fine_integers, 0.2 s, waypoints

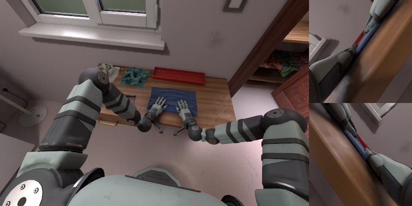R 507 -85 764, 42 12 -90, 87 23 44, 23, tips 42 89 62, 23 120 81, 4 129 86, -15 122 82. L 509 48 764, 43 -11 -90, -86 23 -45, 25, tips 46 -87 62, 23 -120 81, 4 -129 86, -15 -121 82. Base. Head 10 55. Camera 125 12 1410, 56 10 -82, 17 -98 0
50690,-8456,76376,17268,22411,5240,2344,4228,8859,6216,2258,12039,8146,397,12886,8574,-1514,12183,8165,50917,4849,76418,-17114,22291,-5204,2479,4635,-8716,6244,2282,-12020,8150,358,-12888,8573,-1452,-12139,8216,0,0,0,1753,9609

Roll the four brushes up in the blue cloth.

50224,-8550,76337,17256,22405,5202,2348,4088,8867,6285,2267,12042,8142,397,12943,8558,-1523,12193,8153,50468,4855,76367,-17091,22300,-5162,2561,4781,-8621,6339,2290,-12027,8141,370,-12850,8607,-1446,-12150,8203,-22,2,1,1755,9606
